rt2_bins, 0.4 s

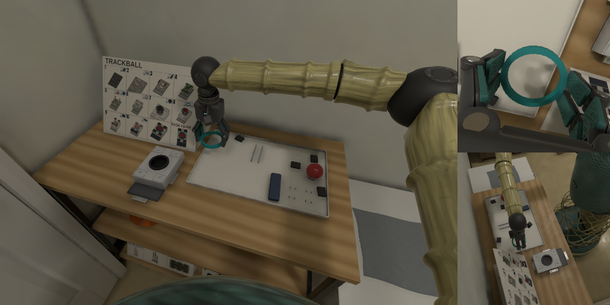R 651 240 889, 1 -1 -100, 1 100 -1, 82. Base. Camera 128 22 1369, 68 21 -70, 29 -96 0

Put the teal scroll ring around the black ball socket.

0 80 186 134 128 128 128 83 128 128 128
